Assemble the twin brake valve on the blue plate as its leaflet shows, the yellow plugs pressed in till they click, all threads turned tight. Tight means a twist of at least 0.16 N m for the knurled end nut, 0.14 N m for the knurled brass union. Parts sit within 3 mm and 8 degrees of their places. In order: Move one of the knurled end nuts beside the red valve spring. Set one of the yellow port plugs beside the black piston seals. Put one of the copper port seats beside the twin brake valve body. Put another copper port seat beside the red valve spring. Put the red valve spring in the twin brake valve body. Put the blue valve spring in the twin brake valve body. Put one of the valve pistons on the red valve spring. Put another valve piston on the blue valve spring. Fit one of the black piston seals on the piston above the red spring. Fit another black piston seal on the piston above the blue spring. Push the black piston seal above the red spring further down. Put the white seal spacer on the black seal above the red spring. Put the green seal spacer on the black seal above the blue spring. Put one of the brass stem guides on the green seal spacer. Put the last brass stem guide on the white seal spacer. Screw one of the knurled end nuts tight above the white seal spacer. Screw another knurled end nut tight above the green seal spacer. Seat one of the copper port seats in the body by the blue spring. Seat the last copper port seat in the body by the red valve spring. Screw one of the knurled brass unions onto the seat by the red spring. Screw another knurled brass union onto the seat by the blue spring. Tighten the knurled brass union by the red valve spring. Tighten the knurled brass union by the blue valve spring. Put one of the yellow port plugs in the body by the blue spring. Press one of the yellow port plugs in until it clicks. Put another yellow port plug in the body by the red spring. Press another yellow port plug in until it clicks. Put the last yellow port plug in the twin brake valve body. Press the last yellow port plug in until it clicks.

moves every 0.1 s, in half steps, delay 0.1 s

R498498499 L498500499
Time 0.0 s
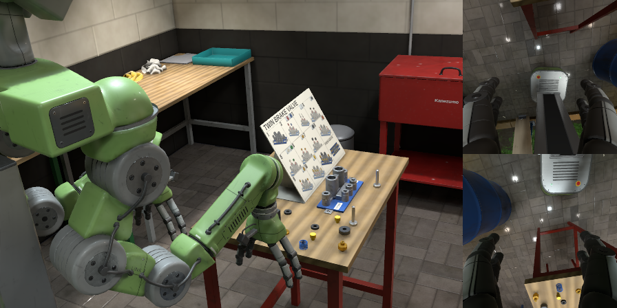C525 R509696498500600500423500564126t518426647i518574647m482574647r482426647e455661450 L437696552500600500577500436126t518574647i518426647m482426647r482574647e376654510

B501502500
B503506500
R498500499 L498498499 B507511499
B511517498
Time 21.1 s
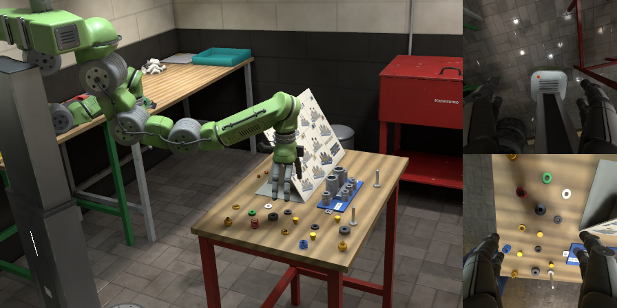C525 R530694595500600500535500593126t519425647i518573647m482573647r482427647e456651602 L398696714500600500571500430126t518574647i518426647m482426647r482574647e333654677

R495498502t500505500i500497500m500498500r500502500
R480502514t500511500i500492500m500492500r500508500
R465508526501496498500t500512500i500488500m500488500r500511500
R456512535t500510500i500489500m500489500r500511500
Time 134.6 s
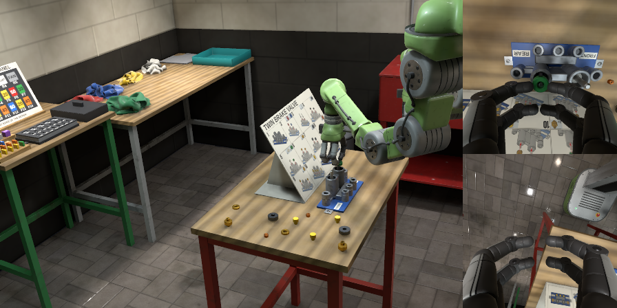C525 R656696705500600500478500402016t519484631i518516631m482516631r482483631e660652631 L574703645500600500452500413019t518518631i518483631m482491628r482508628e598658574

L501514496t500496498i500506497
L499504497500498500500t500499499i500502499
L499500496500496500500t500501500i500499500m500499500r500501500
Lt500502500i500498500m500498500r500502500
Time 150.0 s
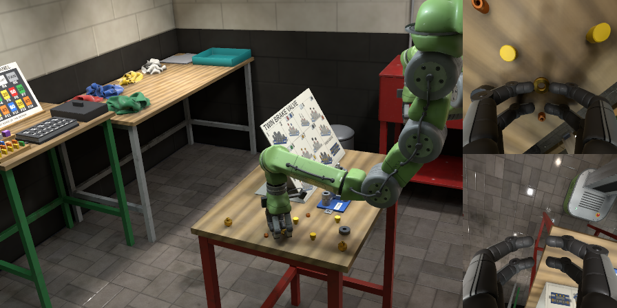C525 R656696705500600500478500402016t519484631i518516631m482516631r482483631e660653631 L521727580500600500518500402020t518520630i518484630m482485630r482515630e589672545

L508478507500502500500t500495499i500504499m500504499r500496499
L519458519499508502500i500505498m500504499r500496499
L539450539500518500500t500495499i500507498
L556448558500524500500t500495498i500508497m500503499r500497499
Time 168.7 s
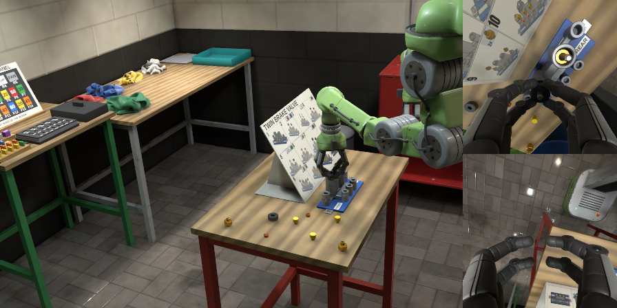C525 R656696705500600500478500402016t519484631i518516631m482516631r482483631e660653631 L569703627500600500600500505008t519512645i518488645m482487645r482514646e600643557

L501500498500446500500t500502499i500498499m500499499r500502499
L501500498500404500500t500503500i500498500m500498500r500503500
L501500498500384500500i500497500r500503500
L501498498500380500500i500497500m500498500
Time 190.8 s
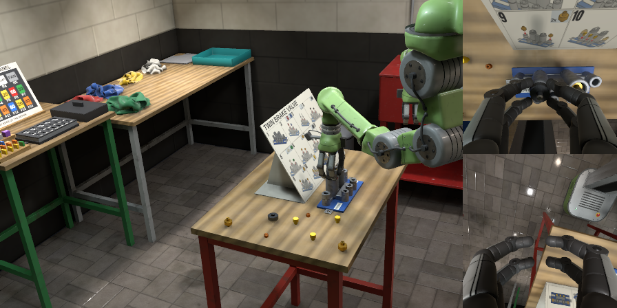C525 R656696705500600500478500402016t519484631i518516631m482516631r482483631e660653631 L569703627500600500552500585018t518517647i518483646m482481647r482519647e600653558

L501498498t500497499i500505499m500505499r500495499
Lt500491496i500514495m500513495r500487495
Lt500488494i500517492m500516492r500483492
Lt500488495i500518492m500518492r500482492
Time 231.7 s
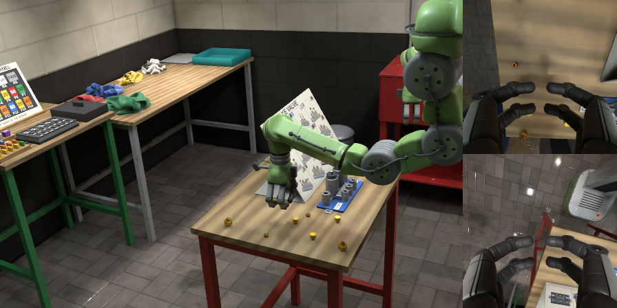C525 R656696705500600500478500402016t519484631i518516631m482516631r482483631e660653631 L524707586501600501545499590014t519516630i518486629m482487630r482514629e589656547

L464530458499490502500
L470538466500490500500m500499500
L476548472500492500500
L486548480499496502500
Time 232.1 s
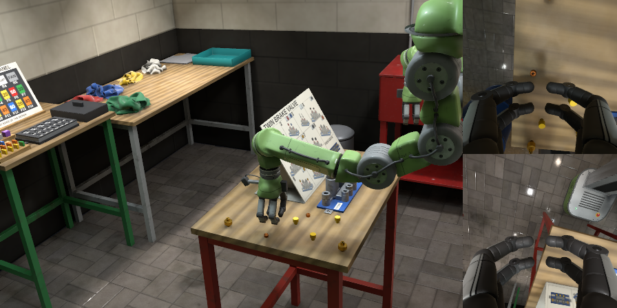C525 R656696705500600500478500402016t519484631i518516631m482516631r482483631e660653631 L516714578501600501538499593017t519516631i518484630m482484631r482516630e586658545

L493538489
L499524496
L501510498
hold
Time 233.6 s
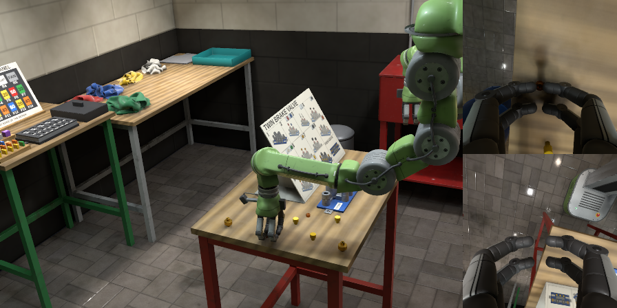C525 R656696705500600500478500402016t519484631i518516631m482516631r482483631e660653631 L514727575500600500536500593008t519511631i518487631m482489631r482511631e585662544

Li500500499m500505500r500495500
Lt500498499i500503499m500501499r500499499
Lt500496498i500506497m500504497r500497497
L502496501t500497498i500505498m500503497
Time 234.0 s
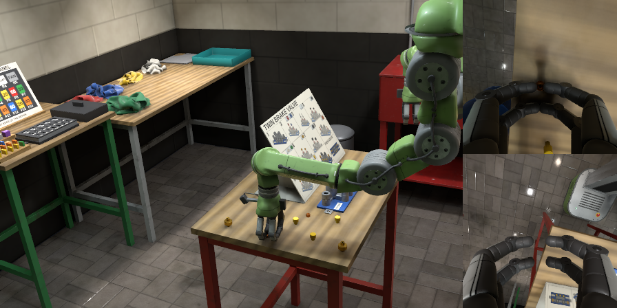C525 R656696705500600500478500402016t519484631i518516631m482516631r482483631e660653631 L515727575500600500536500593009t519512631i518488630m482493631r482507631e585662544

L509480510500496500500t500496498i500506498m500503498r500497498
L522460523500488500500
L542452544500478500500i500506497
L558452565500468500500i500507496m500504498r500496498
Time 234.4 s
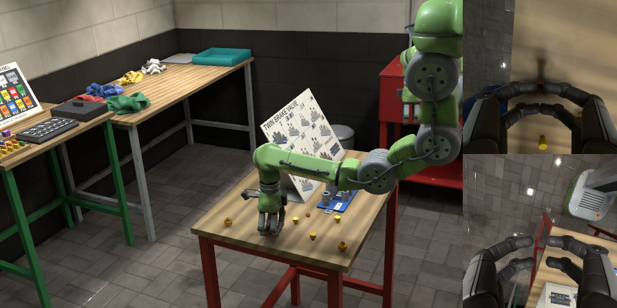C525 R656696705500600500478500402016t519484631i518516631m482516631r482483631e660653631 L517723578500600500532500595008t519512631i518488631m482494630r482506629e586662545

L566458577500462500500t500496498
L569462580501460498500t500495498i500508496r500495498
L569464580501460498500
L570464578501460498500t500495497
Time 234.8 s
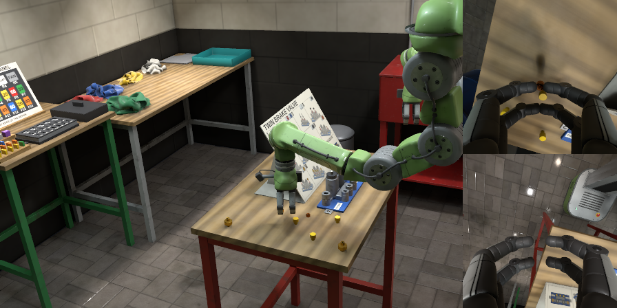C525 R656696705500600500478500402016t519484631i518516631m482516631r482483631e660653631 L530713593499600500507500600008t519512631i518488631m482494630r482506629e592661548

L570466578501460498500
L569464580503460499500
L569464580503460499500
L568464577501460498500
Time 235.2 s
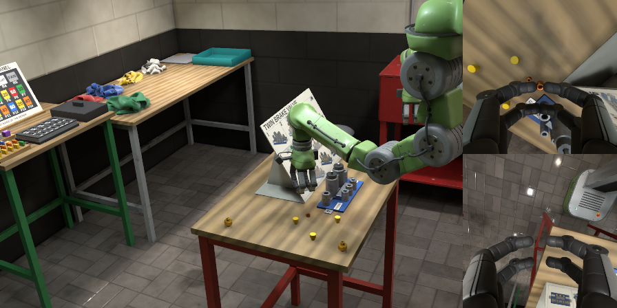C525 R656696705500600500478500402016t519484631i518516631m482516631r482483631e660653631 L545706611500600500477500597008t519512631i518488631m482494630r482506630e594660553

L568464577501460498500
L570464578501460498500
L570464578501460498500
L568464577500460500500
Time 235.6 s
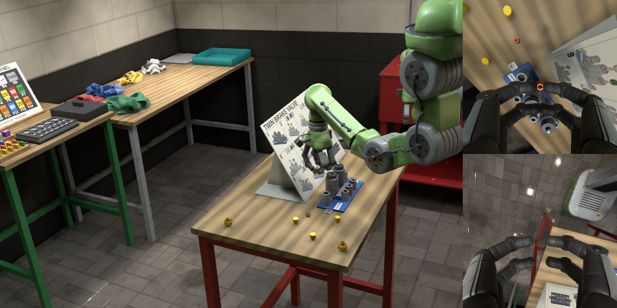C525 R656696705500600500478500402016t519484631i518516631m482516631r482483631e660653631 L560698628500600500449500586008t519512631i518488631m482494630r482506630e595657563

L568464577502460501500
L568466577503462499500
L567478575503462499500
L563496569500464500500
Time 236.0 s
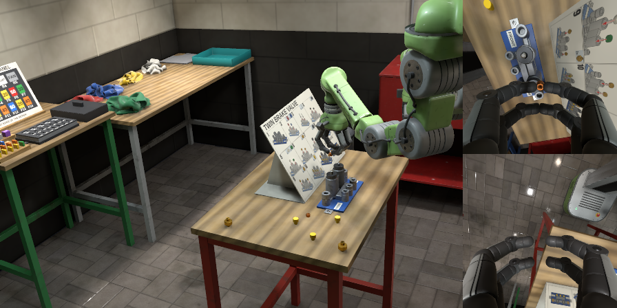C525 R656696705500600500478500402016t519484631i518516631m482516631r482483631e660653631 L575691646500600500426500567008t519512631i518488631m482494630r482506630e598652576

L547534553500472500500
L531568532503482499500
L515586512
L504582501
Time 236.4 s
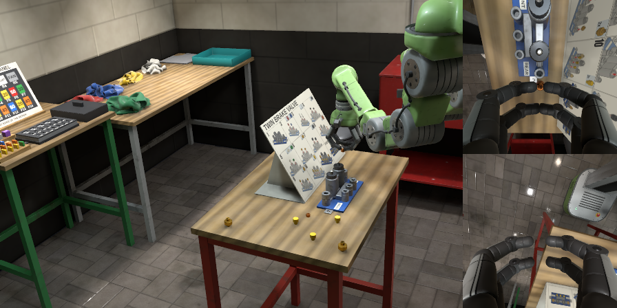C525 R656696706500600500478500402016t519484631i518516631m482516631r482483631e660653631 L586698658500600499413500550008t519512631i518488631m482494630r482506630e601654585

L498562495
L498538495
L499518496502498501500
hold
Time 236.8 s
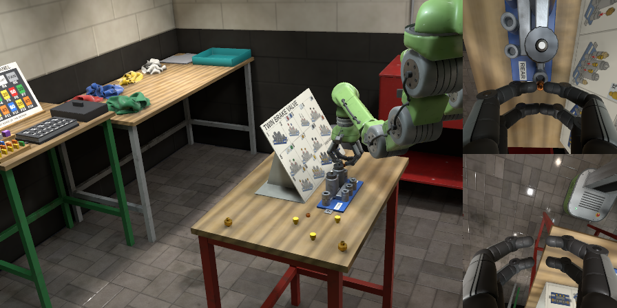C525 R656696705500600500478500402016t519484631i518516631m482516631r482483631e660653631 L586711658500600500413500550008t519512631i518488631m482494630r482506630e601658583

hold
hold
hold
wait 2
L499508496
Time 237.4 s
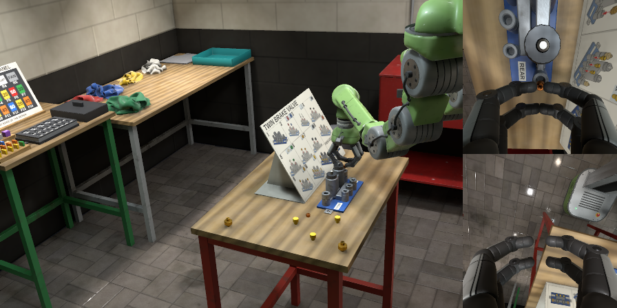C525 R656696705500600500478500402016t519484631i518516631m482516631r482483631e660653631 L586712658500600500413500549008t519512631i518488631m482494630r482506630e602658583

L498516493
L498516493
L499510496t500497498i500506496r500497498
L501504498500498500500t500499499i500502499m500501499r500499499
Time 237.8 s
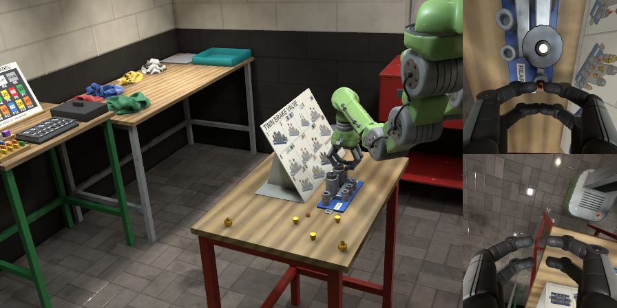C525 R656696705500600500478500402016t519484631i518516631m482516631r482483631e660653631 L586715658500600500413500549008t519512631i518488631m482494630r482506630e601659582

L501500498500496500500t500501500i500499500m500499500r500501500
Lt500501500i500498500r500501500
Lt500502500i500497500m500498500r500502500
Lt500506500i500494500m500492500r500509500
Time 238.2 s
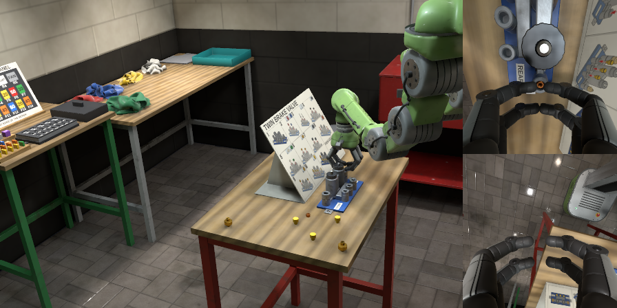C525 R656696705500600500478500402016t519484631i518516631m482516631r482483631e660653631 L586715658500600500412500547009t519512631i518488631m482493630r482507630e601659582

Lt500504500i500496500m500492501
Lm500493501r500507501
Rt500499500
Rt500493507i500506506m500506506r500494506 Lt500500499
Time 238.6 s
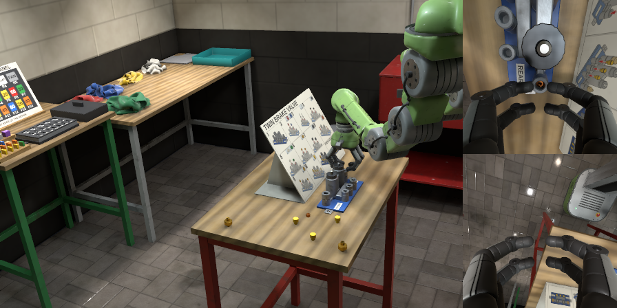C525 R656696705500600500478500402016t519484631i518516631m482516631r482483631e660653631 L586715658500600500412500547018t519517631i518483631m482485631r482515630e601659582

Rt500479514i500524516m500524516r500476516 Li500500499
Rt500459516i500544516m500544516r500456516
Rt500454509i500549508m500548508r500452508
hold
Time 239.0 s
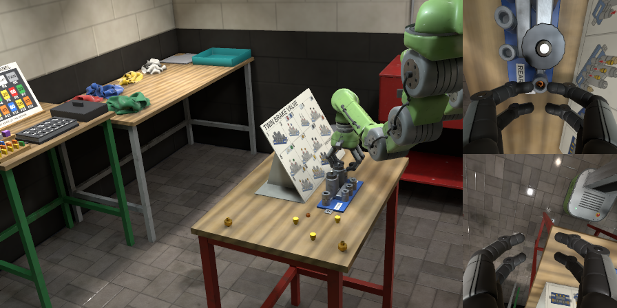C525 R656696705500600500478500402063t519461646i518540647m482540647r482460647e660653631 L586715658500600500412500547018t519517630i518483630m482484631r482516631e601659582

hold
Rt500494498m500505499r500495499
Ri500502499
Rt500497499
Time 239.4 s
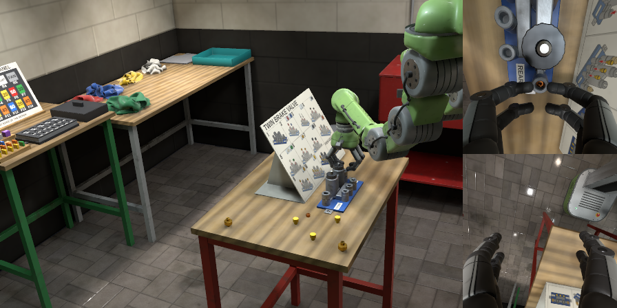C525 R656696705500600500478500402126t519429648i518573647m482573647r482427647e660653631 L586715658500600500412500547018t519517630i518483630m482484631r482516631e601659582

Rt500501500i500498500m500498500r500502500 L501494498m500501500r500499500
Rt500506501i500495502m500495502r500505502 L499472496500498500500t500499500i500501500m500501500r500499500
Rt500503500i500498500m500499500r500501500 L496448492500496500500m500500499r500499500
Ri500499500r500501500 L485428478500482500500m500499500r500501500
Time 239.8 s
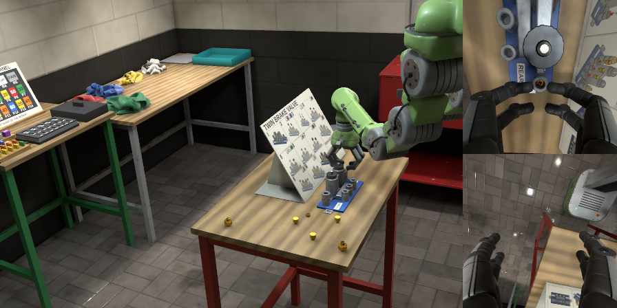C525 R656696705500600500478500402126t519429647i518572647m482571647r482429647e660653631 L586713658500600500412500547018t519517630i518483630m482484631r482516631e601659582

Rt500502501i500494501m500494501r500506501 L469420457500468500500r500501500
Rt500501499i500500499m500500499r500500499 L451440436500450500500
Rt500504499i500497499m500498499r500502499 L437468420500436500500
Rt500503499i500498499m500498499r500502499 L432486412498430499500
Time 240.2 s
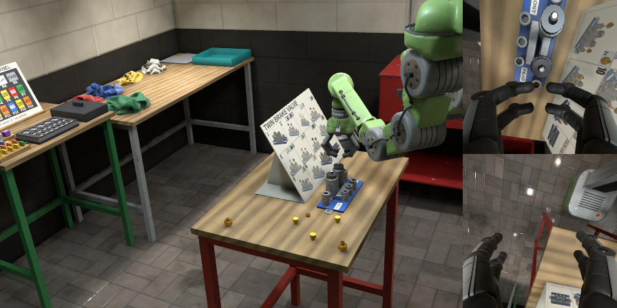C525 R656696706500600500478500402120t519432647i518567648m482568648r482432648e660653631 L579699650500600501403500526017t519516630i518484630m482483631r482516631e599658578

Rt500504500i500496499m500497499r500503499 L430494411498428499500
Rt500503501i500496500m500496500r500504500 L430496411498428499500
Rt500503500i500495500m500496500r500504500 L430496411498428499500
Ri500495500m500495500r500505500 L430496409497428501500
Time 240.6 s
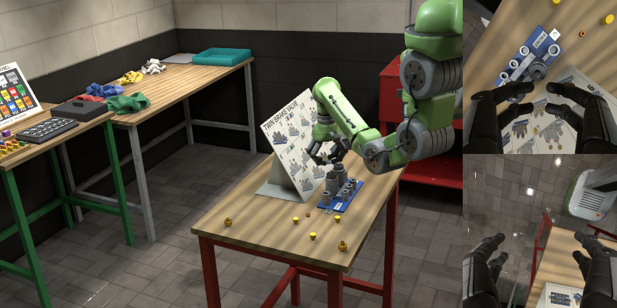C525 R656696705500600500478500402112t519436647i518564647m482565647r482435647e660653631 L564697632500600501403501474017t519516630i518484630m482483631r482517631e596662566

Rt500505500i500495500m500496500r500504500 L430500409497428501500
Rt500503500i500495500m500496500r500504500 L432512412498430499500
Rt500505500i500495500m500495500r500505500 L436528418498434499500
Rt500503500i500495500 L452558438497450501500
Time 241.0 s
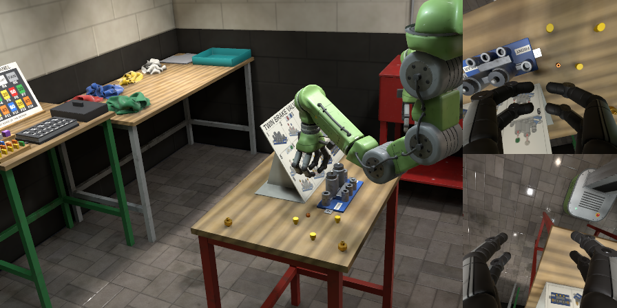C525 R656696705500600500478500402101t519441647i518558647m482560647r482441647e660653631 L549697613500600501430501429017t519516630i518484630m482483631r482517631e593663556

Rt500504500i500495500m500495500r500505500 L469584461499470502500
Rt500505500i500495500m500495500r500505500 L487592483499486502500
Rt500502500m500495500r500505500 L498582493
Rt500502500m500496500r500504500 L503558499
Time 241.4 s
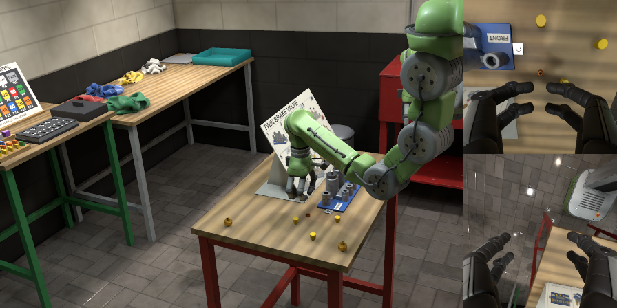C525 R656696705500600500478500402090t519446647i518552646m482554647r482446647e660653631 L541713604500600500451500413017t519516630i518484630m482483631r482517631e593672551

Rt500502500 L503534499
Rt500504500 L503516499
Ri500494500m500494500r500506500
Rt500501500i500499500m500499500r500501500
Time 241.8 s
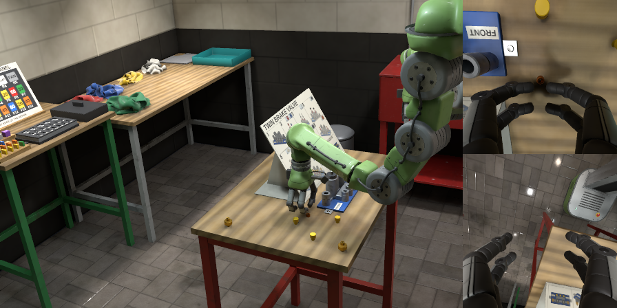C525 R656696705500600500478500402085t519449647i518550646m482550647r482450647e660653631 L542722604500600500451500413017t519516630i518484630m482483631r482517631e595674550

Ri500501500r500499500
hold
hold
L499512496
L499524496t500497500i500502500m500503500r500497500
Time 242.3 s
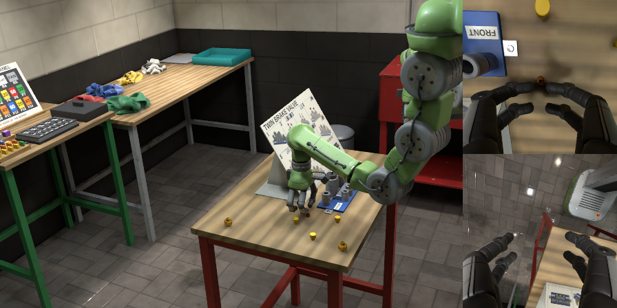C525 R656696705500600500478500402083t519450647i518549647m482549647r482451647e660653631 L542722604500600500451500413017t519516630i518484630m482483631r482517631e595674550

L501522498t500495500i500504500m500505500r500495500
L501514498i500505500m500505500r500495500
L501508498t500497500i500505500m500505500r500495500
L501502498t500497500i500505500m500505500r500495500
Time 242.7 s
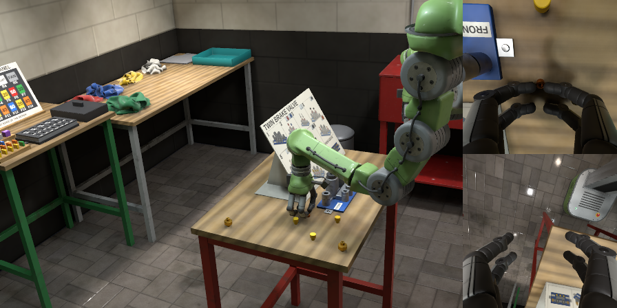C525 R656696705500600500478500402083t519450647i518549646m482549647r482451647e660653631 L542726604500600500451500413009t519512630i518487630m482487631r482513631e595674550

L501500498501500498500t500502500i500499500m500505500r500495500
Li500499500m500505500r500495500
Lt500499499i500503499m500501499r500499499
Lt500496498i500506497m500503497r500497497
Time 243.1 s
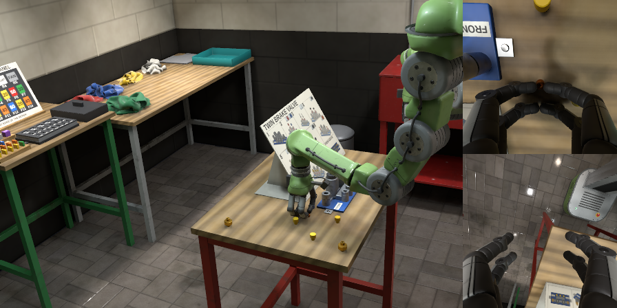C525 R656696705500600500478500402083t519450647i518549646m482549647r482451647e660653631 L542727604501600500451500413010t519513630i518487631m482493631r482507631e595674550

Lt500495498i500507497m500504496r500496496
Lm500504498r500496498
L501500496499500502500i500507497m500504498r500496498
hold
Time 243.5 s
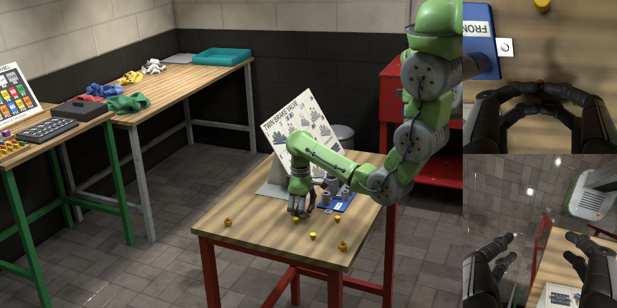C525 R656696705500600500478500402083t519450647i518549646m482549647r482451647e660653631 L541727604501600500451500413008t519512630i518488631m482494629r482506629e595674550

Lm500504498r500496498
hold
hold
Rt500502500i500497500m500498500r500502500 L503476499500496500500
Rt500506500i500492500m500492500r500508500 L508450501502486501500
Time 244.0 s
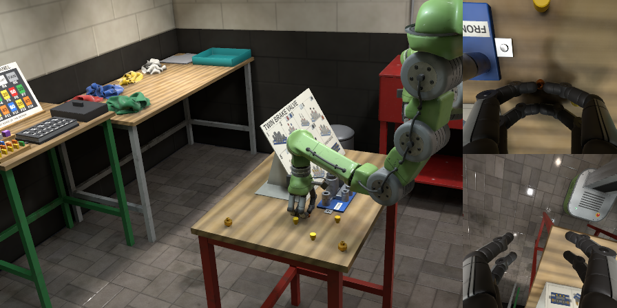C525 R656696705500600500478500402083t519450647i518549646m482549647r482451647e660653631 L542726604500600500451500413008t519512630i518488631m482494629r482506629e595674550

Rt500505500i500495500m500495500r500505500 L519434507502460501500
Rt500502500i500497500 L530434511501432498500
Rt500505500i500492500m500493500r500507500 L536450513501412498500
Rt500501500i500495500m500495500r500505500 L540472514498406499500
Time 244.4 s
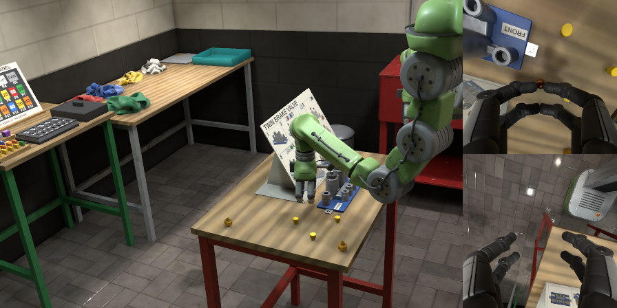C525 R656696705500600500478500402073t519455647i518543646m482544647r482456647e660653631 L546713606500600501486501401008t519512631i518489631m482494629r482506629e595673551

Rt500504500r500504500 L537488515498408499500
Ri500497500m500497500r500503500 L535496515501412498500
Rt500507499i500491499m500492499r500508499 L536498513501410498500
Rt500504500i500495500m500495500r500505500 L538500513500410500500
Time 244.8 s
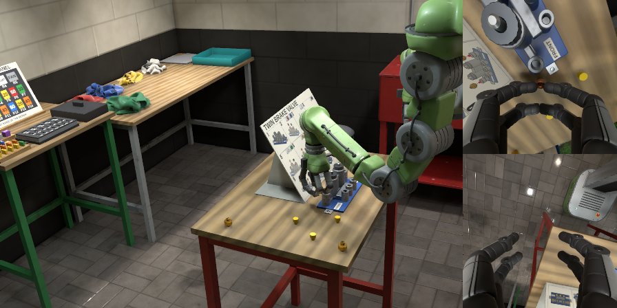C525 R656696705500600500478500402062t519460647i518537646m482538647r482462647e660653631 L554711609500600500551500414008t519512631i518489631m482494629r482506629e597674551

Rt500505500m500497500r500503500 L533504510500424500500
Rt500502500i500498500m500497500r500503500 L523506506503444499500
Rt500506499i500491499m500491499r500509499 L512504502503470499500
Rt500501500i500499500m500499500r500501500 L504502499
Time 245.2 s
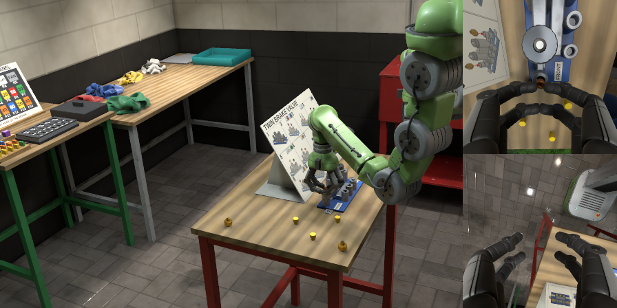C525 R656696705500600500478500402051t519465646i518532646m482532646r482468646e660653631 L560712612500600500586500450008t519512631i518489631m482494629r482506629e600675551

Rt500501500i500503500m500503500r500497500
Ri500505501 L501500498500500500500
hold
hold
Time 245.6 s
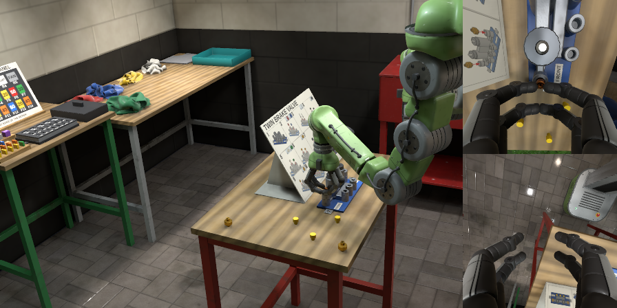C525 R656696705500600500478500402050t519467646i518533647m482533646r482467646e660653631 L560712612500600500587500451008t519512631i518489631m482494629r482506629e600675551

hold
L499506496
L498514495
L498514495
L499510497i500505497m500503498r500497498
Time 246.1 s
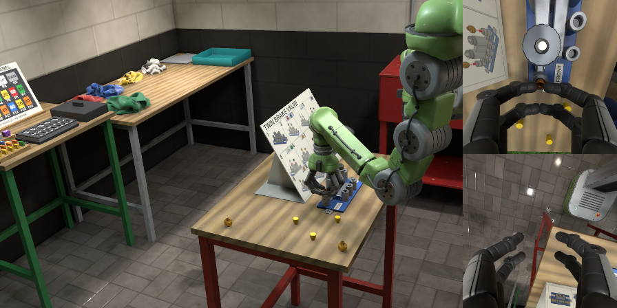C525 R656696705500600500478500402051t519467646i518533647m482533646r482467646e660653631 L560714612500600500587500451008t519512631i518489631m482494629r482506629e600676550

L501506498500496500500t500499499i500502499m500501499r500499499
L503500497500494500500t500501500i500499500m500499500r500501500
Lt500502500m500499500r500501500
Lt500503500i500497500m500498500r500502500
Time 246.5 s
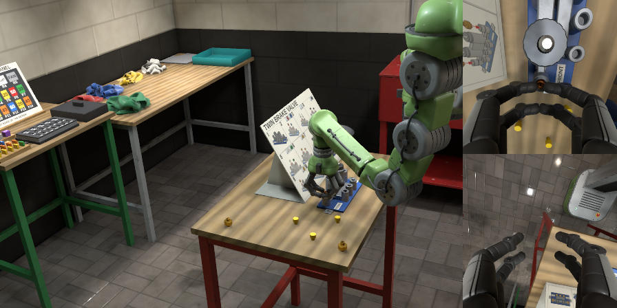C525 R656696705500600500478500402051t519467646i518533647m482533646r482467646e660653631 L560715612500600500588500453008t519512630i518489631m482493629r482507629e600676550

Lt500505500i500494500m500492500r500508500
Lt500503500i500496500m500492501r500508501
Lr500507501
L501496498m500497501
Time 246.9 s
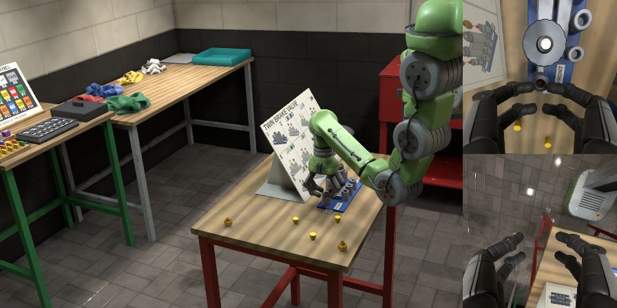C525 R656696705500600500478500402051t519467646i518533647m482533646r482467646e660653631 L560715612500600500588500453017t519517631i518484631m482487630r482513630e600676550

L501480498
L501464498
L501458498m500499500
L501458498
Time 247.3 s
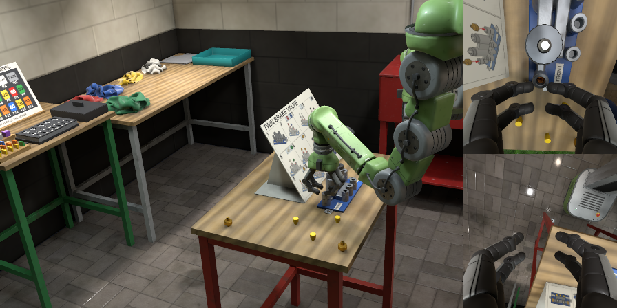C525 R656696705500600500478500402051t519467646i518533647m482533646r482467646e660653631 L560711612500600500588500453018t519517631i518484631m482484631r482516630e600675551

L501458496
L501456496
L499450497
L500450500
